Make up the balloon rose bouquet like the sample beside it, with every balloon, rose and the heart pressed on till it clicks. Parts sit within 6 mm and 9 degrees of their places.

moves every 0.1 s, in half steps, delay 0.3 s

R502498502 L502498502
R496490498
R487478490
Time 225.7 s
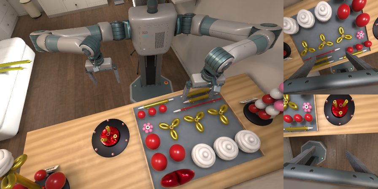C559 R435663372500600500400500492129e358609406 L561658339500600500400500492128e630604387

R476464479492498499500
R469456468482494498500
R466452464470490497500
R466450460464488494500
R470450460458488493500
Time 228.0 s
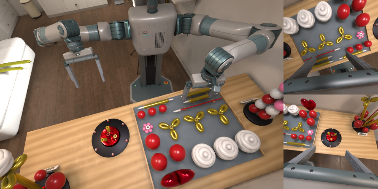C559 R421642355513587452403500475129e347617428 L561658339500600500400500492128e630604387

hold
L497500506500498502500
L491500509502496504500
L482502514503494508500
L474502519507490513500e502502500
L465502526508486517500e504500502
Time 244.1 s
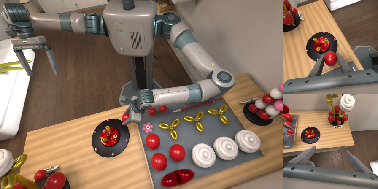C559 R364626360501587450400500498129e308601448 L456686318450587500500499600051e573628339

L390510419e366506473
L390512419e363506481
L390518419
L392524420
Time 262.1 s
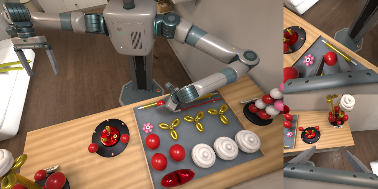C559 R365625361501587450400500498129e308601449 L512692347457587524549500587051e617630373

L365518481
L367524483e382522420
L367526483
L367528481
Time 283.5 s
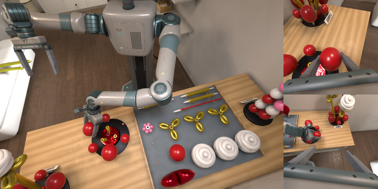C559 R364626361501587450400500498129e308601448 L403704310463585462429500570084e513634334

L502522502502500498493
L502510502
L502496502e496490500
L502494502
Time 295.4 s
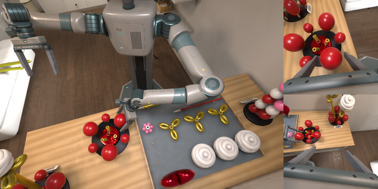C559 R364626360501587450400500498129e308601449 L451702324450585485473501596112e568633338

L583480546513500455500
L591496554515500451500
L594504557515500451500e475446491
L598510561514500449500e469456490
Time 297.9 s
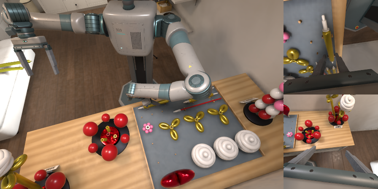C559 R364626361501587450400500498129e308601449 L513711362556582515473500596039e550621332

L500520500
hold
hold
L502500502
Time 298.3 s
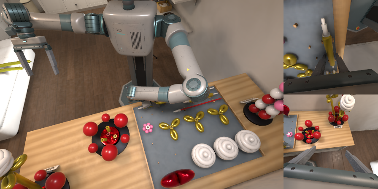C559 R364626361501587450400500498129e308601449 L513717362556582515473500596039e549625332

L502500502500500500479
hold
hold
hold
L502496500
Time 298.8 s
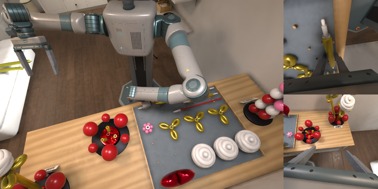C559 R364626361501587450400500498129e308601449 L513718362556582515473500596034e549626332

L502478500
L500456500
L487426490495498506500e506440499
L468406478493494511500
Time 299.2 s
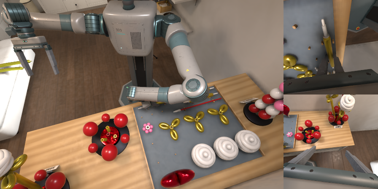C559 R364626361501587450400500498129e308601449 L513718362556582515473500596021e549626332

L444398460488492519500
L427402448487490525500
L416408438485488528500
L411410434483488530500
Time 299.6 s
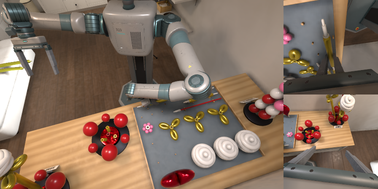C559 R364625361501587450400500498129e308600449 L511708360553583514472501596020e550617332

L411412432483488530500
L409410431483488530500
L409412431483486530500e489444509
L407412431483486530500e483448508
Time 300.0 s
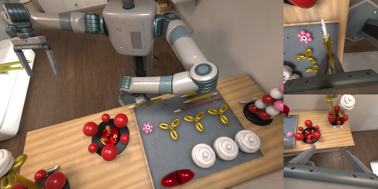C559 R364626361501587450400500498129e308600449 L497692351539591510466505594020e552605333

L406418427483488530500
L400424424483488530500
L396432420480488532500
L392442418480486532500
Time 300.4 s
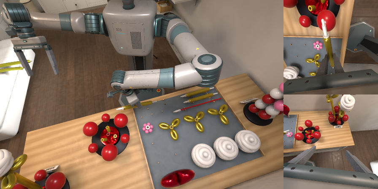C559 R364626361501587450400500498129e308601449 L482677339522597503457507590020e550596334

L391452415480486532500
L387462413480486532500
L385474411480488532500e448508494
L385486409480488532500
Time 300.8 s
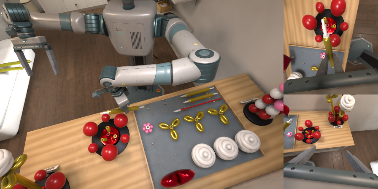C559 R364626361501587450400500498129e308601449 L462664323503600492448508585020e544591334

L385496409480488532500
L383506408480486532500
L383516410478486534500
L389528413478486536500e443554492
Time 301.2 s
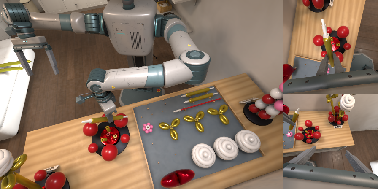C559 R364626361501587450400500498129e308601449 L442660308486597482441507580020e534593333

L406546427476484538500e465560492
L428562444478486536500
L461570473483490526500
L489564495
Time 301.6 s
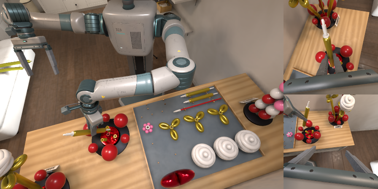C559 R364626361501587450400500498129e308600449 L424662294473592471434504575020e526599332

L505544507495498508500
hold
hold
hold
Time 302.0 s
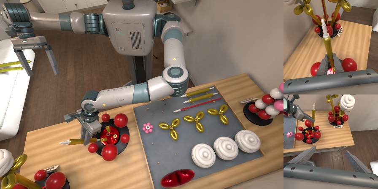C559 R364626360501587450400500498129e308600449 L415673287461583460429501570020e526610331

hold
hold
hold
L504498502
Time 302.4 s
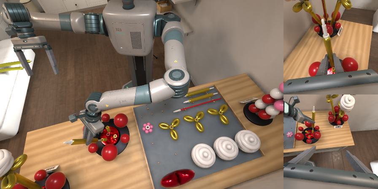C559 R364626361501587450400500498129e308600449 L416675287460582459429500570020e526611331

hold
L504498502
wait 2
L506504505
L507510507
L507514507
L508514505
L508516505
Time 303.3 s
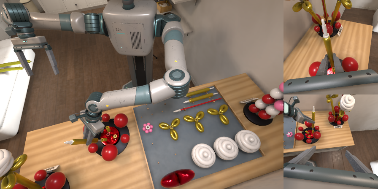C559 R364626361501587450400500498129e308600449 L416676288460582459429500570020e527612331

L507516507
L507512507
hold
hold
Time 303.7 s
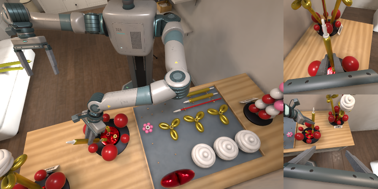C559 R364626361501587450400500498129e308600449 L417679288460582459429500570020e528614331

hold
L505512507
L509524509e498508500
L511530509e502516498
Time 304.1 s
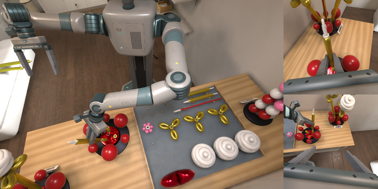C559 R364626361501587450400500498129e308600449 L417680289460582459429500570020e528614331

L509524507e500514498
L505514507e500510500
L504508504500500500519e496508502
hold
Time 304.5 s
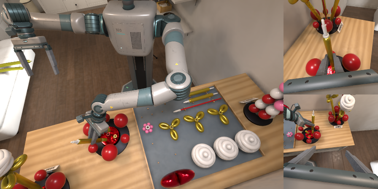C559 R364626361501587450400500498129e308601449 L418684290460582459429500570020e529615331

hold
hold
L506494505
L513482511
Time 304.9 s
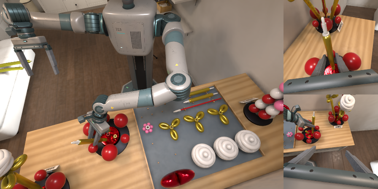C559 R364626361501587450400500498129e308600449 L419686290460582459429500570039e529617331

L524470519
L553472528500500502500
L585484534
L611504537498500504500e610502508
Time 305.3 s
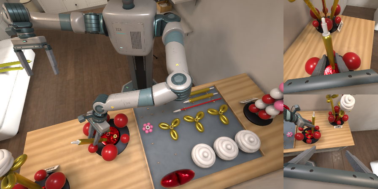C559 R364626361501587450400500498129e308600449 L419684291460582459429500570039e530616331

Re500502496 L623518536
L625528536496500504500
L625528534
L627532536498500504500
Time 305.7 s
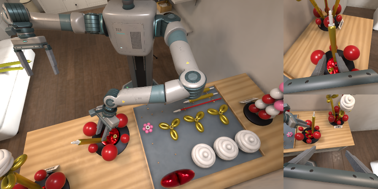C559 R365626361501587450400500498129e308601449 L433682296459581458429500570039e542614331

L627532534498500504500
L627530534
L627532534498500502500
L627530534498500502500e622518564
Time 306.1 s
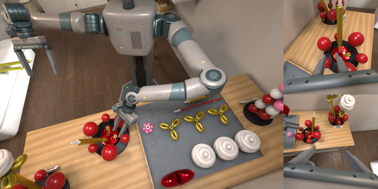C559 R364626361501587450400500498129e308601449 L454687302457579456428500570039e564617335

L627532534496500504500e621520574
L627530534
L627530534496500504527
L627530534
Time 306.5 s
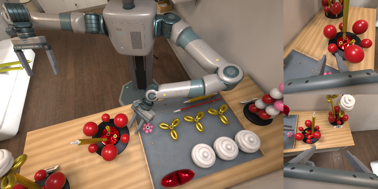C559 R365626361501587450400500498129e308601449 L475693308456578455429500570039e585623345

L627530534498500504500
L627532536498500504500
L627530534e592496615
L625532536496500502500e582494616
